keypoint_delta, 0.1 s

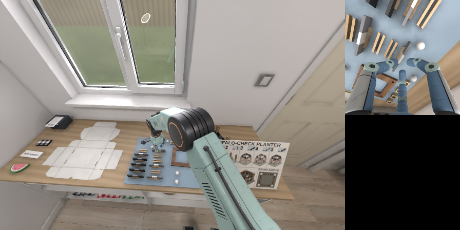R -100 720 436, 0 100 1, 5 -1 100, 23, tips 0 -20 147, 17 10 147, -17 10 147. Base. Camera 790, 0 69 73, 100 0 0

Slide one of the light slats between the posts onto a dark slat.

R500505500500500496500500505t500499500i500500500m500500500 B500500500
